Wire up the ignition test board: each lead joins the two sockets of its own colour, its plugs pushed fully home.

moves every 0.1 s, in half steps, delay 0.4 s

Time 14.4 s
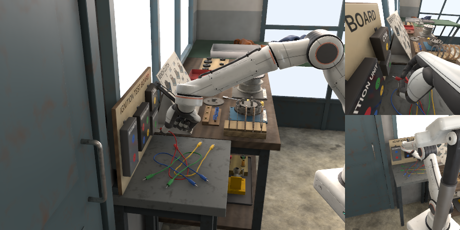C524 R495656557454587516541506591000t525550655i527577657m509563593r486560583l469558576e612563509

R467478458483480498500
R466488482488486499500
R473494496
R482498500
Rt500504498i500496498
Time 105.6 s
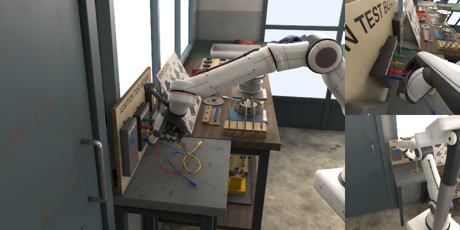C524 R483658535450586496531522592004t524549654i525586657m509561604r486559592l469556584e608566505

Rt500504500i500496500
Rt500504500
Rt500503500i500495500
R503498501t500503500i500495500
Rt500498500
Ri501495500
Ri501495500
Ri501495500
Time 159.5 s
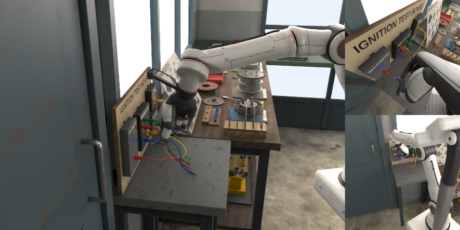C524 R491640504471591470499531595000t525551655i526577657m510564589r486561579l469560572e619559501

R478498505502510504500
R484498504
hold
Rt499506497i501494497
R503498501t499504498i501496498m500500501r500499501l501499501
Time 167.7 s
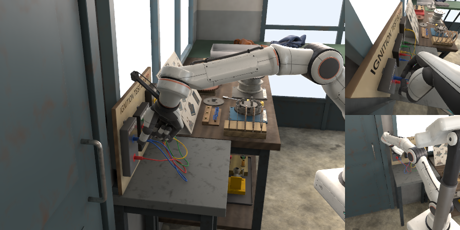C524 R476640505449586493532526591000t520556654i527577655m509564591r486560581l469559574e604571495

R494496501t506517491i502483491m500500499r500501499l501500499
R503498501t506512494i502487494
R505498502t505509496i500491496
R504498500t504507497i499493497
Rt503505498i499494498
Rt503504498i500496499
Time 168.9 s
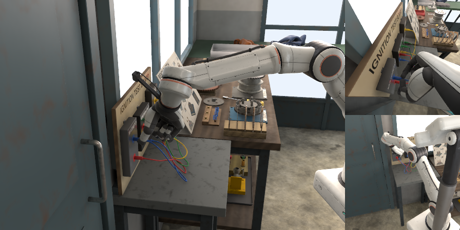C524 R477640505449586493530526592000t522554655i526576656m509564589r486561579l469560572e605569495

Rt500483500i498518500m499500507r500500507
Rm499500508r500500505l500499505
Ri499505500r500500503l500500503
Rt500499500
Rr500499502l501500501
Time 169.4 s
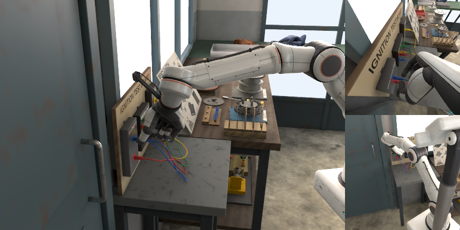C524 R477640505449586493530526592010t524544655i525589657m509562597r486558586l469557579e605569495

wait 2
R503496501
R503494501
R505488502
R513482502
R524478499
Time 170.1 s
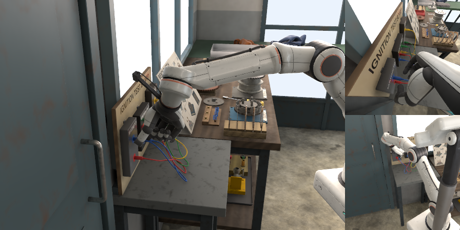C524 R477640505449586493530526592025t524534655i524599657m508562605r486557593l470556585e605569495

R536474495
R552464491
R564456489
R576452485
R579454484
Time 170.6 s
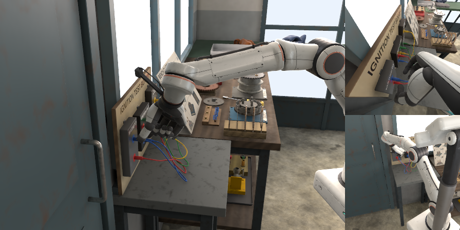C524 R479637505449586493530526592025t524534655i524599657m508562605r486557593l470556585e608567495

R578464484
R566478488
R545490492
R529496496
R515500499
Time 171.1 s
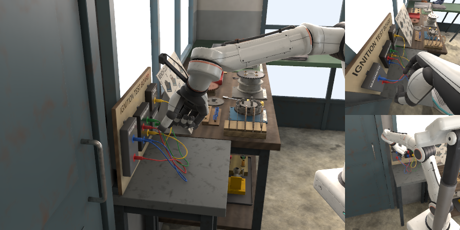C524 R497626501448585493530526592025t524534655i524599657m508562605r486557593l470556585e625555496

hold
hold
hold
R503498501
hold
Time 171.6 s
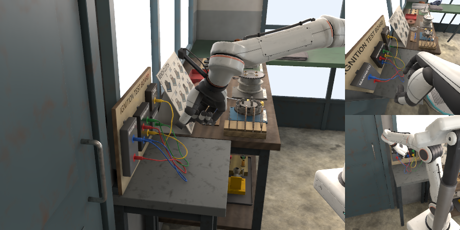C524 R508623499448585493530526592025t524534655i524599657m508562605r486557593l470556585e635551497

hold
hold
hold
hold
hold
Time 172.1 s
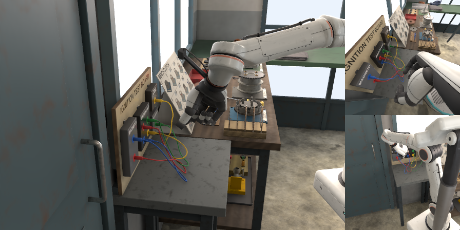C524 R508623499449586493530526592025t524534655i524599657m508562605r486557593l470556585e635551497

hold
hold
hold
hold
hold
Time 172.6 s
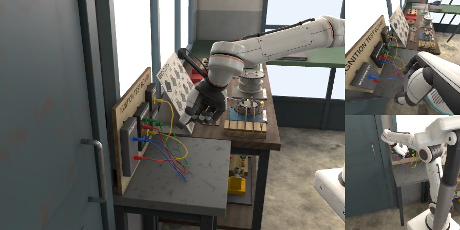C524 R508623499449586493530526592025t524534655i524599657m508562605r486557593l470556585e635551497

done
